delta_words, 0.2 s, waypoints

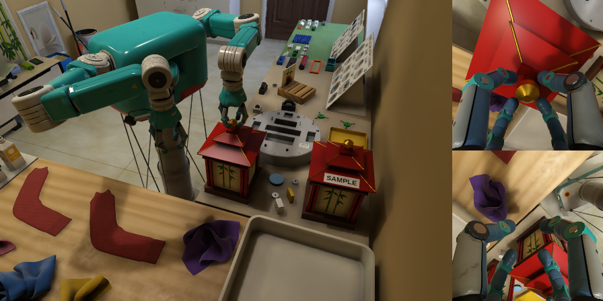R -170 536 639, 0 100 -1, 35 1 94, 42, tips 0 -28 123, 28 0 123, 0 27 123, -27 0 123. L 9 576 796, 0 100 0, 60 0 80, 36, tips 0 25 123, 24 0 123, 0 -25 124, -25 0 123. Base. Camera 872, -2 66 75, 100 2 0

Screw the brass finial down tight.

R open 1t500501499i500500500m500500500r500500500 L right 0 tipaway 0 close 6t500495500i496500500m500506500r504500500 B500500500
